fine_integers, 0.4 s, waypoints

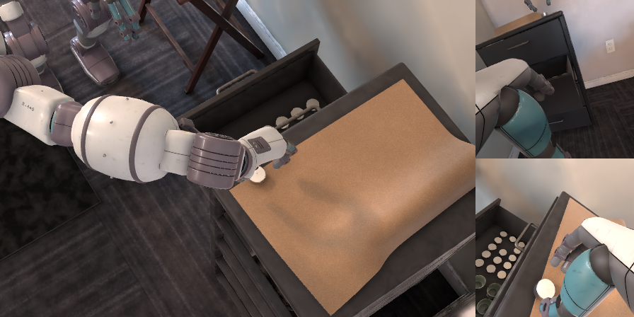R 890 125 855, 0 0 -100, 2 100 0, 56, tips 21 20 153, 30 96 155, 5 96 155. L 308 89 644, 36 -16 -92, -92 -23 -31, 119, tips 22 14 152, 30 -130 154, 6 -130 154. Camera 1289 -234 2190, -30 23 -93, 55 83 3
88959,12508,85513,238,31369,8,5566,2123,1977,15310,2984,9587,15472,548,9580,15485,30808,8853,64416,-23164,18822,-5889,11900,2165,1351,15196,2997,-12986,15351,587,-13006,15449

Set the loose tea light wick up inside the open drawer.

88903,12358,84355,230,31369,9,5599,2131,1944,15309,2980,9577,15469,552,9585,15480,30813,8854,64411,-23164,18822,-5887,11900,2165,1351,15196,2997,-12986,15351,587,-13006,15449
